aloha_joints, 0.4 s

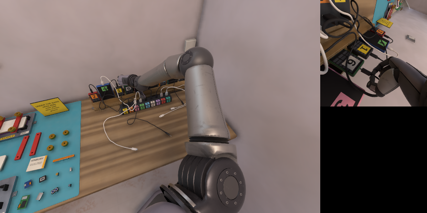R joints 122 44 18 88 -25 24 -97, 663 -331 1004, 70 -56 -45, 63 78 1, 0, tips 13 32 89, 16 43 91, 6 38 53, -8 36 47. Torso joints 819. Base. Head -45 51. Camera 103 -54 1487, 45 -44 -78, -70 -71 0
[2.133, 0.772, 0.311, 1.528, -0.430, 0.427, -1.690, 0.00, 0.013, 0.032, 0.089, 0.016, 0.043, 0.091, 0.006, 0.038, 0.053, -0.008, 0.036, 0.047, 0.819, 0.000, 0.000, 0.000, -0.781, 0.892]

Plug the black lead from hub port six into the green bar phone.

[2.106, 0.777, 0.319, 1.516, -0.446, 0.429, -1.684, 0.00, 0.017, 0.048, 0.080, 0.020, 0.028, 0.080, 0.006, 0.037, 0.053, -0.008, 0.036, 0.047, 0.819, 0.000, 0.000, 0.000, -0.778, 0.892]
